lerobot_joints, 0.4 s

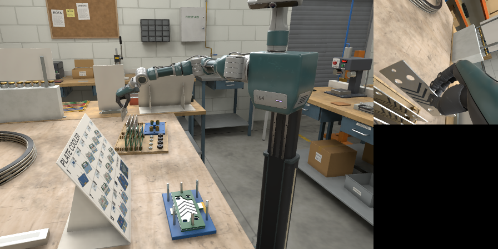R joints 98 115 -106 74 62 -41 8, 215 -827 157, -18 -32 -93, 75 -65 8, 0, tips 15 40 124, 24 52 125, 6 53 125, -10 40 59, -21 40 54. Torso joints 812. Base. Camera 1009 478 545, -67 -67 -32, -71 71 0
{"j1.pos": 97.9, "j2.pos": 115.2, "j3.pos": -105.6, "j4.pos": 74.3, "j5.pos": 62.1, "j6.pos": -40.6, "j7.pos": 8.3, "grip.pos": 0, "thumb_x.pos": 15.1, "thumb_y.pos": 40.3, "thumb_z.pos": 123.5, "index_x.pos": 23.6, "index_y.pos": 52.2, "index_z.pos": 125.1, "middle_x.pos": 5.9, "middle_y.pos": 52.7, "middle_z.pos": 124.8, "ring_x.pos": -10.0, "ring_y.pos": 40.2, "ring_z.pos": 59.3, "little_x.pos": -21.1, "little_y.pos": 39.6, "little_z.pos": 53.9, "t1.pos": 812.0, "forward.pos": 0.0, "left.pos": 0.0, "turn_left.pos": 0.0}

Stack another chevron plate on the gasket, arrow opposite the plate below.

{"j1.pos": 97.9, "j2.pos": 115.5, "j3.pos": -103.1, "j4.pos": 74.8, "j5.pos": 62.4, "j6.pos": -42.8, "j7.pos": 7.0, "grip.pos": 0, "thumb_x.pos": 17.0, "thumb_y.pos": 54.3, "thumb_z.pos": 118.4, "index_x.pos": 22.1, "index_y.pos": 45.1, "index_z.pos": 122.6, "middle_x.pos": 5.5, "middle_y.pos": 46.0, "middle_z.pos": 121.5, "ring_x.pos": -9.6, "ring_y.pos": 41.9, "ring_z.pos": 55.8, "little_x.pos": -21.4, "little_y.pos": 41.3, "little_z.pos": 50.7, "t1.pos": 810.4, "forward.pos": 0.1, "left.pos": 0.0, "turn_left.pos": 0.0}
